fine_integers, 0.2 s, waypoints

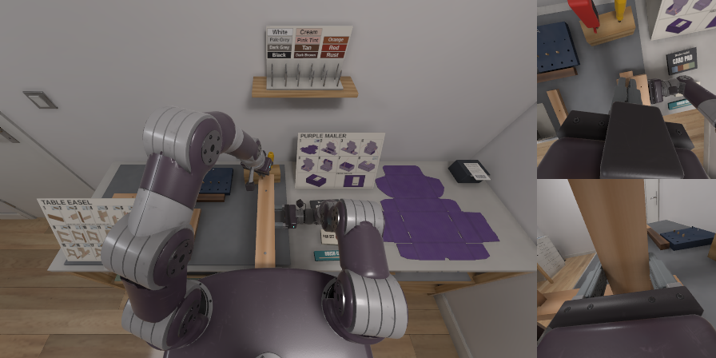R 428 -10 102, 2 100 -1, 100 -2 0, 70. L 510 10 312, 36 -16 -92, -38 -93 1, 6. Base. Head -1 53. Camera 18 -3 922, 60 -1 -80, -2 -100 0
42778,-992,10165,-12402,-12052,-12167,6975,51038,1035,31173,29338,-5734,6050,622,0,0,0,-223,9246

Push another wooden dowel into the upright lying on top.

42814,-961,10551,-12341,-11842,-12164,5998,50852,1077,30665,29375,-5745,5901,0,-5,-12,-1,-218,9245
